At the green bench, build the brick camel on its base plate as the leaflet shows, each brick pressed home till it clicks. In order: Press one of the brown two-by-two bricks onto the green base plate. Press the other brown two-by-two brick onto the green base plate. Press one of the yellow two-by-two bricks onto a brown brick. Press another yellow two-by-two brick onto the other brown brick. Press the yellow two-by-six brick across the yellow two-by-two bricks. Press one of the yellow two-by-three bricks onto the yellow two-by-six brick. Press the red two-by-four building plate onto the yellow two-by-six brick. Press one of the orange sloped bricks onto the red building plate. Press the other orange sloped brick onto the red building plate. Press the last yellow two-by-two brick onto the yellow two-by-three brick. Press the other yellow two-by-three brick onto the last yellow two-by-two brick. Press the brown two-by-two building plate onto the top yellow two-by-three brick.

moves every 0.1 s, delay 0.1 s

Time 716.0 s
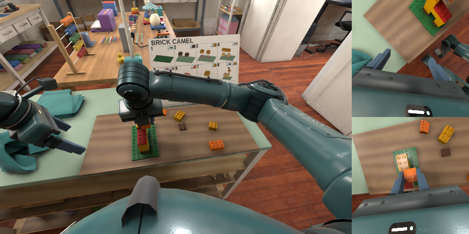C546 R472593333492594533598500521031e549558321 L427586313525594524570500429100e366547243

R496505498
R500506500
R500504501
hold
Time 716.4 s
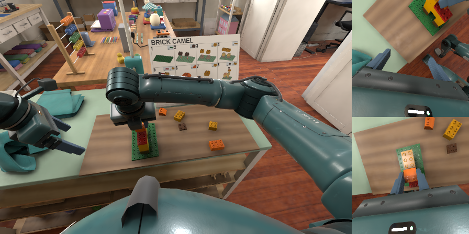C546 R469595331492594533598501520031e546557321 L427586312525594524570500429100e366547243

R500501500
hold
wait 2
R501503499500500499500
R501505498500501499500
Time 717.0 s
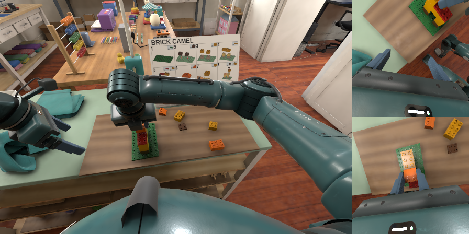C546 R469595331492594533598501520031e546557321 L427586313525594524570500429100e366547243

R500506499
R500506500
R500506500
R500505500
